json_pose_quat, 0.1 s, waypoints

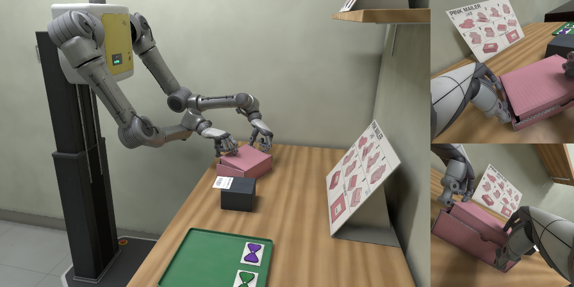R 539 57 880, 39 -19 -90, 80 -41 43, 30, tips 15 20 123, 16 84 125, 7 48 81, -11 44 71. L 652 163 868, -16 -32 -93, -89 45 0, 18, tips 16 -26 119, 18 -73 120, 7 -47 78, -11 -43 70. Base. Camera 764 -1250 1430, -20 92 -35, 98 21 -1
{"right": {"position": [0.539, 0.057, 0.880], "rotation": [0.189, 0.830, 0.511, 0.118], "gripper": 0.030, "thumb": [0.015, 0.020, 0.123], "index": [0.016, 0.084, 0.125], "middle": [0.007, 0.048, 0.081], "ring": [-0.011, 0.044, 0.071]}, "left": {"position": [0.652, 0.163, 0.868], "rotation": [0.153, 0.515, -0.838, 0.096], "gripper": 0.018, "thumb": [0.016, -0.026, 0.119], "index": [0.018, -0.073, 0.120], "middle": [0.007, -0.047, 0.078], "ring": [-0.011, -0.043, 0.070]}, "base": [0.000, 0.000, 0.000]}

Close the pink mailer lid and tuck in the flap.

{"right": {"position": [0.533, 0.061, 0.874], "rotation": [0.160, 0.836, 0.515, 0.099], "gripper": 0.031, "thumb": [0.014, 0.019, 0.123], "index": [0.016, 0.083, 0.124], "ring": [-0.011, 0.044, 0.072]}, "left": {"position": [0.649, 0.162, 0.852], "rotation": [0.156, 0.515, -0.838, 0.093], "gripper": 0.023, "thumb": [0.015, -0.024, 0.122], "index": [0.017, -0.078, 0.123], "middle": [0.007, -0.047, 0.077]}, "base": [0.001, 0.000, 0.000]}
